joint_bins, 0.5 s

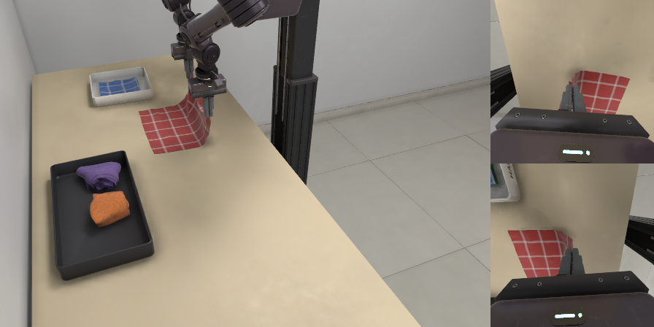R joints 90 30 -123 128 -61 -20 93, 279 -97 129, 0 4 -100, -100 1 0, 2. L joints 90 50 -126 129 -58 -21 72, 296 181 121, 0 -4 -100, 100 0 0, 2. Torso joints 849. Base. Camera 632 1336 803, -30 -75 -60, -93 37 0

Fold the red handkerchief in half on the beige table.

105 117 113 133 137 94 139 7 88 137 134 134 135 91 119 7 126 128 128 128
